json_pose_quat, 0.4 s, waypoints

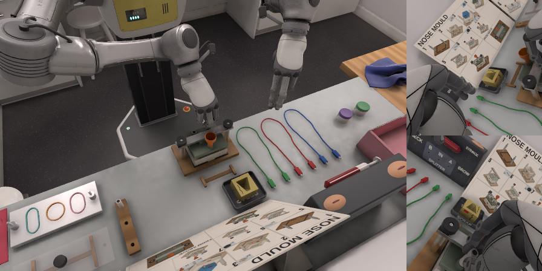R 558 27 114, 5 5 -100, 100 1 5, 1, tips 17 42 133, 27 60 136, 6 57 135, -11 46 60. L 599 213 203, 1 0 -100, -83 56 0, 104, tips 9 10 133, 25 -112 135, 7 -112 135, -11 -44 71. Base. Camera 1002 -201 716, -53 26 -81, 42 91 1
{"right": {"position": [0.558, 0.027, 0.114], "rotation": [0.003, 0.703, 0.710, 0.035], "gripper": 0.001, "thumb": [0.017, 0.042, 0.133], "index": [0.027, 0.060, 0.136], "middle": [0.006, 0.057, 0.135], "ring": [-0.011, 0.046, 0.060]}, "left": {"position": [0.599, 0.213, 0.203], "rotation": [0.002, -0.467, 0.884, -0.001], "gripper": 0.104, "thumb": [0.009, 0.010, 0.133], "index": [0.025, -0.112, 0.135], "middle": [0.007, -0.112, 0.135], "ring": [-0.011, -0.044, 0.071]}, "base": [0.000, 0.000, 0.000]}

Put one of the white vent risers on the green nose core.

{"right": {"position": [0.560, 0.026, 0.116], "gripper": 0.000, "thumb": [0.018, 0.048, 0.130], "index": [0.025, 0.055, 0.134], "middle": [0.006, 0.054, 0.133], "ring": [-0.011, 0.045, 0.061]}, "left": {"position": [0.599, 0.213, 0.204], "thumb": [0.008, 0.010, 0.133]}}
